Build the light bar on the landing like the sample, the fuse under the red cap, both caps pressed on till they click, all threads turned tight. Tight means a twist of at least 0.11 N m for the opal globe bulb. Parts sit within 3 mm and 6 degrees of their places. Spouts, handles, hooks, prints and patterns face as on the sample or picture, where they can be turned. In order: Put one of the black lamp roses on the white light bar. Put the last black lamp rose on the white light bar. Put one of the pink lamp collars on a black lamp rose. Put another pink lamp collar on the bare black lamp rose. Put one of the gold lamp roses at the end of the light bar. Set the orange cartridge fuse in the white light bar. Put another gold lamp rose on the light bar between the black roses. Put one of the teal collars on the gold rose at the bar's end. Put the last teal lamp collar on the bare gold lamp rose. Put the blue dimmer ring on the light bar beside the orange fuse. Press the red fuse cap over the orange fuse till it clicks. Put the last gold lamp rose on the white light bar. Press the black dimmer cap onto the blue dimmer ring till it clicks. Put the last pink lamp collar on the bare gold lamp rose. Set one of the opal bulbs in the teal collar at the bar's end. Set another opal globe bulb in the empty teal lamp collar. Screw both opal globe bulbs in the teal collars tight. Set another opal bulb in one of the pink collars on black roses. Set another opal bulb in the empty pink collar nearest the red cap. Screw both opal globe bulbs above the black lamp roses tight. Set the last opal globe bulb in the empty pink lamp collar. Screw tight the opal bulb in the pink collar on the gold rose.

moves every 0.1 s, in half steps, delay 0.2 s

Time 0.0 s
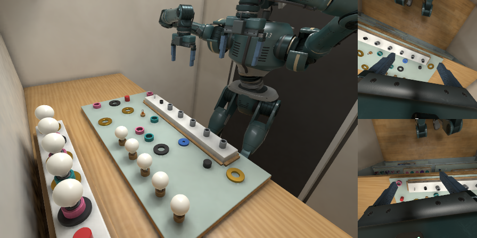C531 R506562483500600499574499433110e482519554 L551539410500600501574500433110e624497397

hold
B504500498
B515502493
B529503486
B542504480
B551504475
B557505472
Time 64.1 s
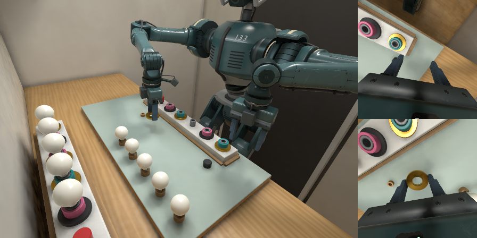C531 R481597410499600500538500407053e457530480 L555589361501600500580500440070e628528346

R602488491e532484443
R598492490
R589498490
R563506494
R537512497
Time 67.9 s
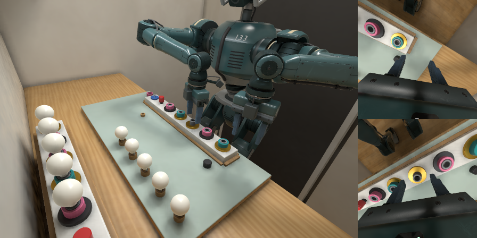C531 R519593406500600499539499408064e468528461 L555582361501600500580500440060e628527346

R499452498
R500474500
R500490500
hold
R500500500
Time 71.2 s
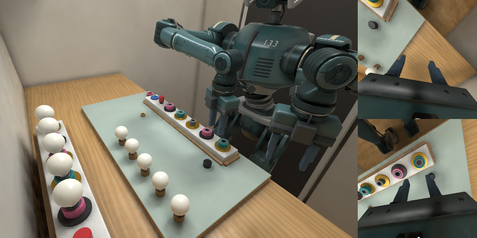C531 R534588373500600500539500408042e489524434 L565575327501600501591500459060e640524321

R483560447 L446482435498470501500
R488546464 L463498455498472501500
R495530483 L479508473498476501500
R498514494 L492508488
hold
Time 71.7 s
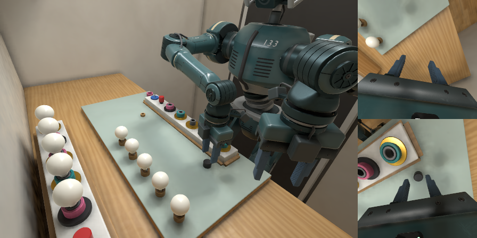C531 R529602359500600500539500408042e497535426 L551572311501600501599499487060e626518319

R500500500 L500500500
R500500500
hold
R498508501 L500500500500498500500
R498516501498502501500
R498524501
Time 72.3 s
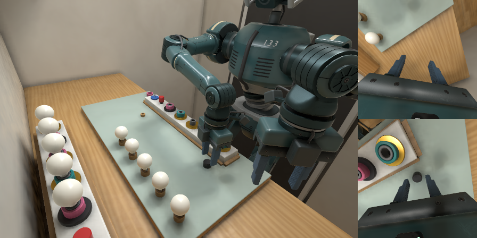C531 R529604359500600500539500408042e497536426 L551572310501600501599499490060e624518319

R500526500
R500520500
R500512500
R500506500
hold
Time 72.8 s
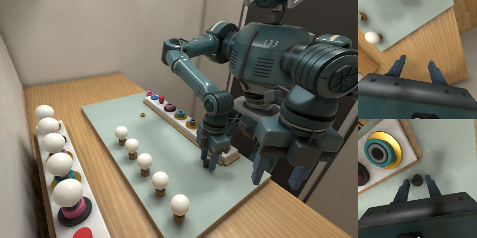C531 R529609359500600499538499407042e497539426 L551572310501600501600499491060e624518319

hold
R500500500500500500460
R500500500500500500460
R500500500500500500460
R500500500500500500467
hold
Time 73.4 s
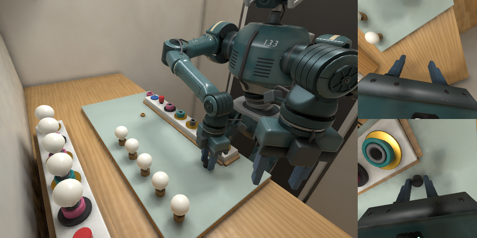C531 R529610359500600499538499407028e497539425 L551572310501600501600499490060e624518319

hold
R501492502
R497478505
R488468521
R477462545
R464462566
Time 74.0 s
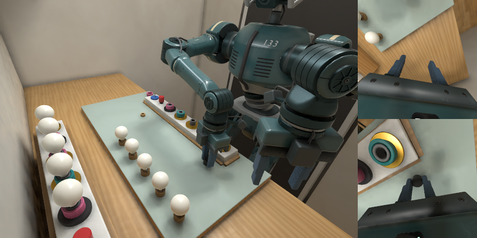C531 R528607360500600499538499407026e496538426 L551572310501600501600499490060e624518319

R457470581
R455480588
R453486591
R454488592
R454488592
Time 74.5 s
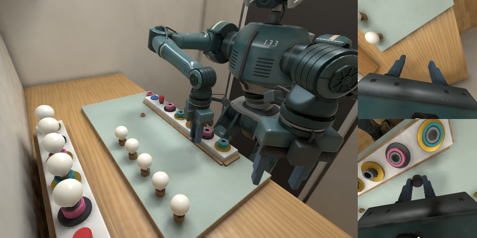C531 R518599380500600498538498408026e482531443 L551572310501600501600499490060e624518319

R453488591e469482594
R451488591
R453488591
R454488592
R453488591
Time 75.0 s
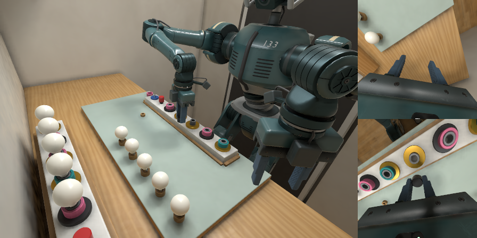C531 R505595405499600498538499407026e472527469 L551572310501600501600499490060e624519319

R453486591
R453488591e515498606
R453488591
R453488589
R453488589
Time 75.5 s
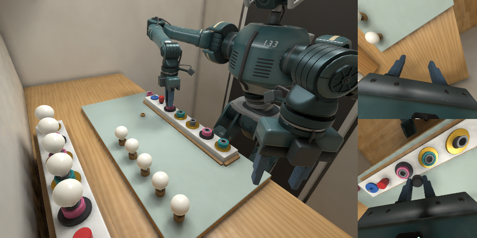C531 R493592428499600498538499407026e472527500 L551572310501600501600499490060e624518319

R453488591
R453492591
R456502585
R460516578
R470528558
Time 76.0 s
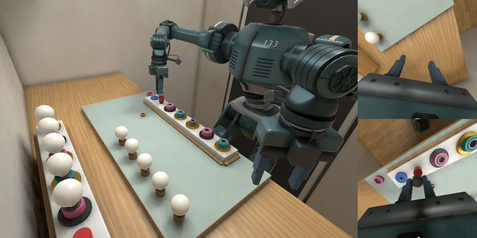C531 R479589455499600498538499408026e484532529 L551572310501600501600499490060e624518319

R483532533
R494524513 L500500500
hold
R500502500
hold
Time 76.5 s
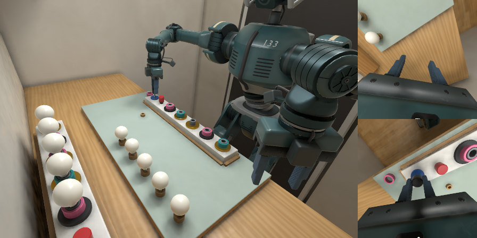C531 R473596466499600499538499408026e493536539 L551572310501600501600499490060e624518319

hold
R499500498502502499500
R497502497
R495506497
R497510499
R497510499
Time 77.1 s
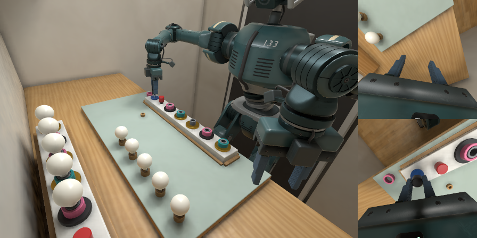C531 R473596466499600500537500407026e492536539 L551572310501600501600499490060e624518319

R500510500
R500510500
R500514500
R500512500
R500510500
